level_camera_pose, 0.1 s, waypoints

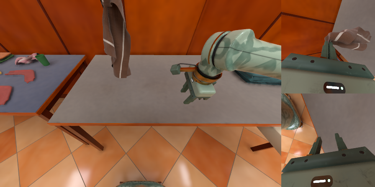R 186 295 254, -1 98 21, 0 -21 98, 45. L -110 -15 409, -4 53 85, 3 85 -53, 2. Base. Head 0 48. Camera 1219, 0 74 67, 100 0 0
R547574313499598521500479598045 L472496352496553585503585447002 B500500500 E500500

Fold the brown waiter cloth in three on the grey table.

R546574313 L485489352493553584504585447000 E499499
